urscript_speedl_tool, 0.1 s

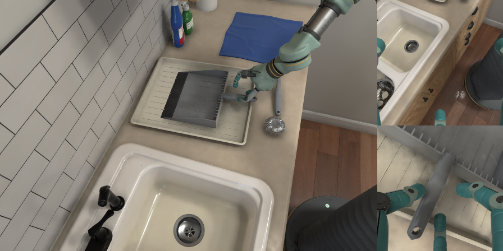R 141 732 598, -54 83 14, 26 0 96, 47, tips 0 -30 147, 28 16 147, -28 16 147. L 276 483 -106, -26 64 72, 80 -28 53, 142, tips 0 82 147, 71 -41 147, -71 -41 147. Camera 801, -6 84 53, 100 7 0

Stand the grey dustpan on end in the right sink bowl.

speedl(in_tool([0.000, 0.004, 0.006, 0.00, 0.00, 0.00]), a=5) # right
rq_move(211) # right
set_thumb([0.000, 0.044, 0.001]) # right
set_index([-0.031, -0.018, 0.001]) # right
set_middle([0.031, -0.018, 0.001]) # right
speedl(in_tool([0.000, 0.000, 0.000, 0.00, 0.00, 0.00]), a=5) # left
rq_move(0) # left
set_thumb([0.000, 0.000, 0.000]) # left
set_index([0.000, 0.000, 0.000]) # left
set_middle([0.000, 0.000, 0.000]) # left
